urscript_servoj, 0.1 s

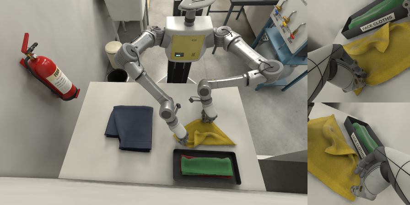R joints 108 45 -119 98 77 -18 48, 729 -51 40, 2 2 -100, 74 67 3, 29, tips 15 28 134, 25 73 135, 7 73 135, -11 74 131. L joints 88 49 -92 125 54 -95 129, 609 118 19, 2 1 -100, -86 -51 -2, 0, tips 16 -38 135, 27 -53 135, 7 -55 136, -11 -51 132. Torso joints 554. Base. Camera 984 -165 919, -48 -6 -87, -5 100 -4
servoj([1.8803, 0.7836, -2.0804, 1.7168, 1.3481, -0.3209, 0.8303]) # right
rq_move(185) # right
set_thumb([0.015, 0.028, 0.134]) # right
set_index([0.025, 0.073, 0.135]) # right
set_middle([0.007, 0.073, 0.135]) # right
set_ring([-0.011, 0.074, 0.131]) # right
servoj([1.5325, 0.8471, -1.6088, 2.1814, 0.9503, -1.6543, 2.2445]) # left
rq_move(255) # left
set_thumb([0.016, -0.038, 0.135]) # left
set_index([0.027, -0.053, 0.135]) # left
set_middle([0.007, -0.055, 0.136]) # left
set_ring([-0.011, -0.051, 0.132]) # left
set_torso([0.554])
set_base([0.000, 0.000, 0.0000])

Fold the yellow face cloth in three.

servoj([1.8783, 0.7857, -2.0880, 1.7339, 1.2930, -0.3173, 0.8848]) # right
set_thumb([0.015, 0.029, 0.134]) # right
set_ring([-0.011, 0.073, 0.131]) # right
servoj([1.5303, 0.8456, -1.6111, 2.1803, 0.9473, -1.6530, 2.2455]) # left
set_thumb([0.019, -0.065, 0.124]) # left
set_index([0.022, -0.039, 0.130]) # left
set_middle([0.006, -0.046, 0.132]) # left
set_base([0.000, 0.000, 0.0003])
